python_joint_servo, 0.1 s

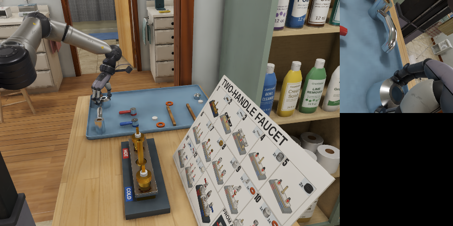R joints 104 -1 -59 91 54 -92 149, 332 -368 911, 0 0 -100, -69 72 0, 41, tips 13 10 104, 20 64 105, 5 64 105, -9 34 53. Torso joints 800. Base. Camera -715 -450 1438, 85 -16 -50, -19 -98 -1
arm.servo_j([1.813, -0.024, -1.035, 1.594, 0.941, -1.599, 2.609])
arm.gripper.move(0.041)
arm.move_thumb(0.013, 0.010, 0.104)
arm.move_index(0.020, 0.064, 0.105)
arm.move_middle(0.005, 0.064, 0.105)
arm.move_ring(-0.009, 0.034, 0.053)
torso.move(0.800)
base.move(0.000, 0.000, 0.000)

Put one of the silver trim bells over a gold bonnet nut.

arm.servo_j([1.864, -0.042, -1.069, 1.635, 0.903, -1.625, 2.588])
arm.gripper.move(0.027)
arm.move_thumb(0.014, 0.024, 0.103)
arm.move_index(0.019, 0.055, 0.104)
arm.move_middle(0.005, 0.055, 0.103)
arm.move_ring(-0.009, 0.034, 0.051)
